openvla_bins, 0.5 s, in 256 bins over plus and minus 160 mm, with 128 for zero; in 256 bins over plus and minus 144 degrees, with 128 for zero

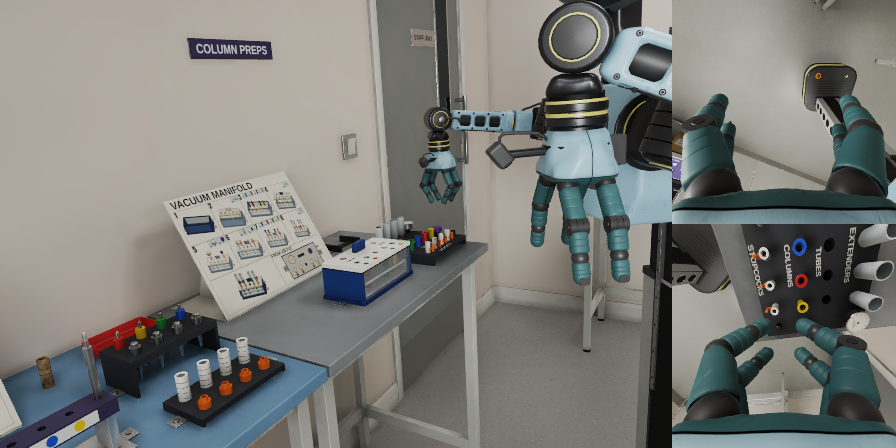R 301 -76 1479, 9 97 23, -73 -9 68, 24, tips 19 -20 131, 19 20 131, -19 20 131, -19 -20 131. L 261 29 567, 10 97 23, 5 -24 97, 112, tips 19 66 131, 19 -66 131, -19 -66 131, -19 66 131. Base. Camera 451, -9 -97 -23

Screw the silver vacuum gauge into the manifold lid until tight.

80 141 191 128 128 128 81 128 123 128 128 133 128 128 133 128 128 123 128 128 128 128 128 128 128 255 128 128 128 128 128 128 128 128 128 128 128 128 128 128 128
